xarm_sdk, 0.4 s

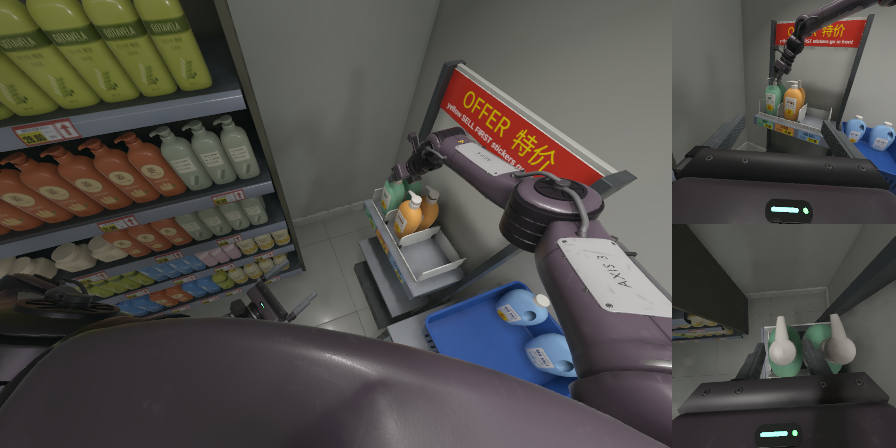R 749 -99 421, 42 25 -87, 51 -86 -1, 54. L 307 153 433, 81 -59 0, -59 -81 0, 110. Base. Camera 125 15 1019, 54 10 -84, 19 -98 0
right.set_servo_cartesian([749.5, -98.5, 421.1, -179.6, -29.4, 30.2])
right.set_gripper_position(414)
left.set_servo_cartesian([307.0, 152.9, 433.2, 99.1, -89.9, 45.0])
left.set_gripper_position(850)
base.move(0.0, 0.0, 0.0)

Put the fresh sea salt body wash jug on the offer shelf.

right.set_servo_cartesian([741.8, -103.0, 439.3, -179.5, -29.3, 30.2])
left.set_servo_cartesian([306.8, 152.8, 433.5, 124.3, -89.9, 19.8])
base.move(0.2, 0.1, 0.0)
